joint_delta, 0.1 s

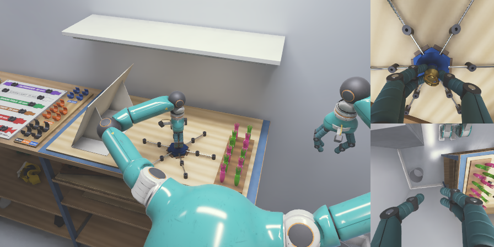R joints 167 92 -85 109 129 -115 -30, 358 -272 330, 16 1 -99, 0 100 1, 31, tips 0 -25 145, 12 24 147, -12 23 147. L joints 90 85 -45 109 -82 101 77, 478 312 62, 0 0 -100, 87 49 0, 17, tips 0 18 145, 12 -16 146, -12 -16 146. Torso joints 370. Base. Camera -486 -124 975, 74 30 -60, 38 -92 0

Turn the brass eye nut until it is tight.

R500500500500500500500499t500501500i500500500m500500500 L490495514500496507241485t500476489i500519492m500518493 B500500500
